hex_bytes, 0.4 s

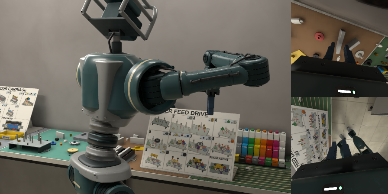R 259 293 1424, -1 100 -1, -4 -1 -100, 19. L 159 553 1975, 12 99 -5, 96 -13 -27, 30. Base. Camera 1408, 0 17 99, 100 -1 0

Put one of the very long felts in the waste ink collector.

800800800800800800D4180780580980480B7F7BAE800800800
